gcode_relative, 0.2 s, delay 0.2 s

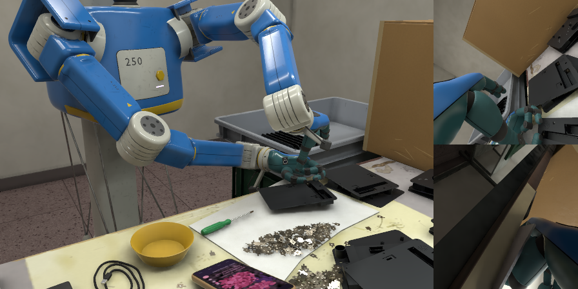R 596 129 779, 83 -55 3, 55 83 12, 6, tips 18 32 106, 18 62 108, 6 43 74. L 587 136 849, -24 36 -90, 7 -92 -39, 96, tips 15 12 123, 21 -104 125, 4 -106 125. Base. Camera 1022 -606 1155, -67 66 -33, 70 71 0

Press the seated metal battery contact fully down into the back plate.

T1 G91 G1 X0.0 Y0.0 Z0.0 A0.0 B0.0 C0.0 S6.2
T2 G91 G1 X3.8 Y15.5 Z-4.5 A2.4 B1.3 C-3.3 S96.0
